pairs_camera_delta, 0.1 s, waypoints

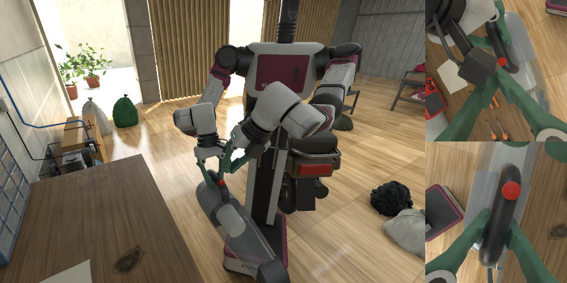R 7 126 625, 15 97 20, -88 22 -41, 12. L 44 67 533, -41 70 59, 89 18 41, 0. Camera 639, -1 -87 -48

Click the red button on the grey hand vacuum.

R: position x=+1 y=-4 z=-1 rotation rx=-1.6 ry=+0.3 rz=-0.6 grip=-12 | L: position x=-7 y=+8 z=+14 rotation rx=-0.2 ry=-0.1 rz=+0.1
